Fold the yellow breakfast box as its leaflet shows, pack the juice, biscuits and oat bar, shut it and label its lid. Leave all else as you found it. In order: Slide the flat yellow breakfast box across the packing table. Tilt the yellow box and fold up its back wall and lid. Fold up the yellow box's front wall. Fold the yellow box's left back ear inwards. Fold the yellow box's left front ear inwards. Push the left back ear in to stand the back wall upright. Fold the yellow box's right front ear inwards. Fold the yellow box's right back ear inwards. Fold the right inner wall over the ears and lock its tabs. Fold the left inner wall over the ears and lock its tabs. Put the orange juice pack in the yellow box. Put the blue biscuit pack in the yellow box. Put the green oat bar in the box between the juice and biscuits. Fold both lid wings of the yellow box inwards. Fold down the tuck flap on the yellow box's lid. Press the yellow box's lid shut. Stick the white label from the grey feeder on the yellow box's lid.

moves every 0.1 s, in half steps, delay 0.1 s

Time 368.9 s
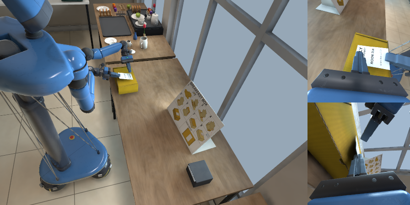C547 R459774568597523513522403507000e412774483 L478772579531560426408500461000e397731574

L502522496
L500520500
L500518500
L497516500
R500500500500500500513 L497516500
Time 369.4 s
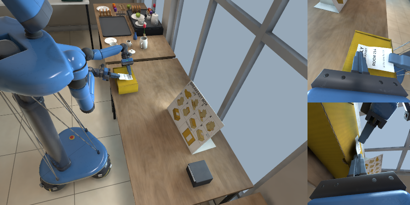C547 R459775568597523513522403507000e412774482 L479776578532560426408501461000e397731574

hold
hold
hold
R497498500
R481496494
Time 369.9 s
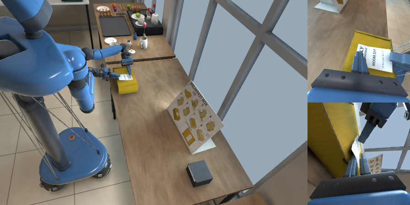C547 R458775568597523513522403507013e412774482 L479776578532559426408501461000e397730574

R465496489500500503500
R465494489497494507500
R475490493495484514500
R502490499492468526500
R522490504490454534500
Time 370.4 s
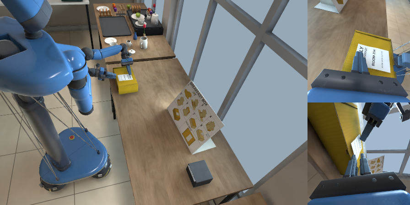C547 R451772566593531521529405512013e411775479 L479776578532559426408501461000e397730574

R532490504489450535500
R535490507491452531500
R554494513495470521500
R573502519
R577512521
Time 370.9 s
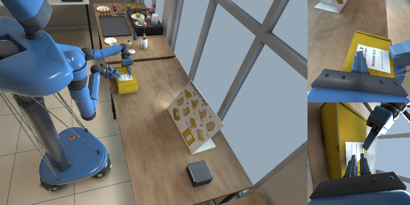C547 R462770567568555548545417532013e416777469 L479776578532559426408501461000e397730574

R569518517
R545514511
R522508506
hold
hold
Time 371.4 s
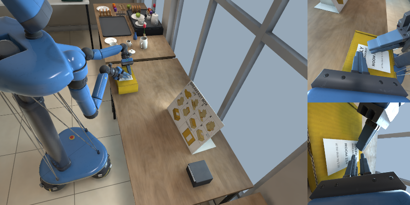C547 R475773570568555548545417532013e419777473 L479776578532559426408501461000e397730574

hold
hold
R504504502
hold
R502504503
R502502503
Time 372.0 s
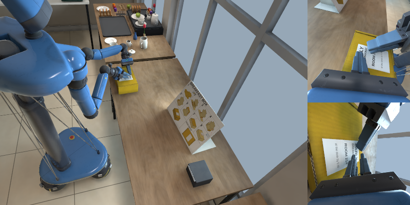C547 R475773570568555548545417532013e419777473 L479776578532559426408501461000e397730574

hold
hold
R504510502
R504518502
R504520502
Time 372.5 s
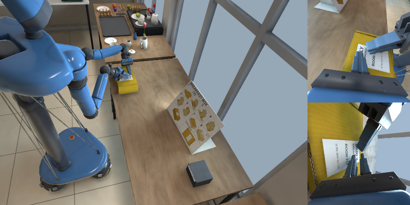C547 R475775570568555548545417532013e419777472 L479776578532559426408501461000e397730574

R502518503
R487514499
R472514496
R458514493
R454516491497498502500
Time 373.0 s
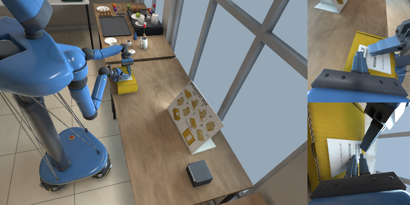C547 R472776570569553548544415530010e418777470 L479776578532559426408501461000e398730574

R453516492
R454516491
R454516491
R457518492
R469518495
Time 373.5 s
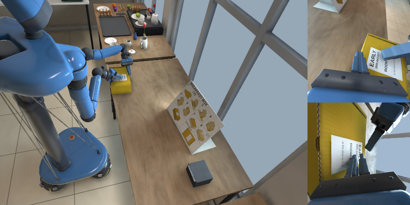C547 R462776567570552549543415530009e416778467 L478777578531559426408500462000e397730574

hold
hold
hold
R494514502 L503500500
R498514501 L503490500
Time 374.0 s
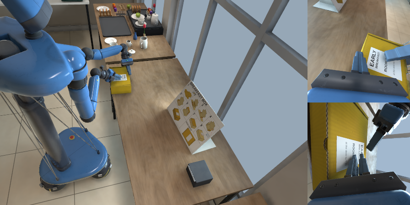C547 R460776567570552549543415530009e416778466 L478777578531560426408500461000e397730574

R508512504 L503484500
R519514506 L501484502
R531514509 L501492502
R538514512
R537514510
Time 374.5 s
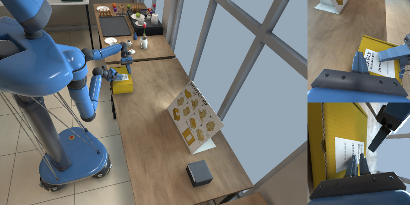C547 R464776568569554549544416531011e416778467 L478773578531560426408500461000e397732573

R529514506
R520514503 L501500502
hold
hold
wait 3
L504504502
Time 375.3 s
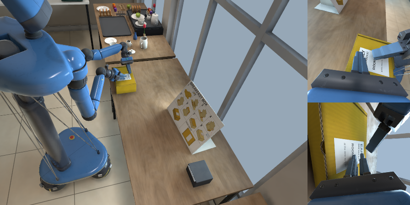C547 R468776570568554549544416531011e417777469 L478773578531560426408500461000e397732573

hold
L504504502
hold
hold
L498514504500502500500
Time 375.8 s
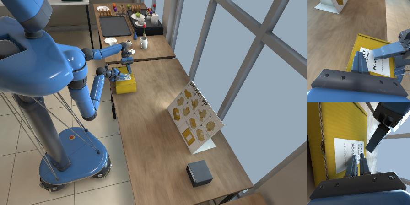C547 R468776570568554549544416531011e417777469 L479774578531560426408500461000e397731573

L494526509500506500500
L496530508
L501526504
R502512499 L498528501
R496510498
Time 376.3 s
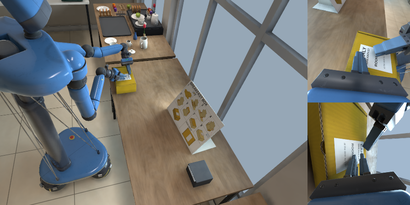C547 R468776570569554549544416531011e418777469 L478776579530559425407502464000e399725576

R482510496
R468510496497502502500
R460510497
R457510499498502504500
R457510499498504504500 L496528498
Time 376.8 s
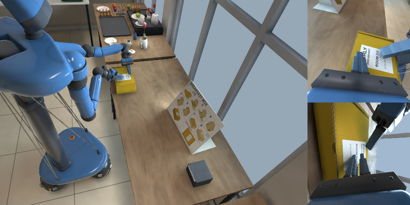C547 R462776568570553548543415531011e416777468 L478776579530559425407502464000e399725576

R463510500
R477510502
R490510503
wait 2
R498512504
R501510504498500504540 L496522498502500506540
R506476498497500507540 L495488504501500504540
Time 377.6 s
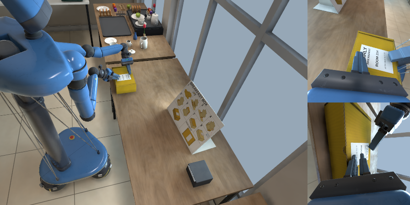C547 R456776568571553547544415530011e415777468 L478776580531559425407502463000e399725576

R512436489497500507540 L495446514501500502540
R522412472497500507540 L502408526505500494540
R527412456495500511540 L504402529506500488540
R531418450497500512527 L508410529504500485537
R531432458497500510500 L510424527502502486500
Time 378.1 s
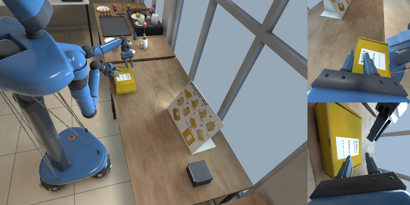C547 R461760562567559545550419532047e417776474 L478760585533560427407506463038e397727577

R521458475 L506450522501502492500
R509480489500500503500 L504476512502500496500
R504492495 L501492504
hold
hold
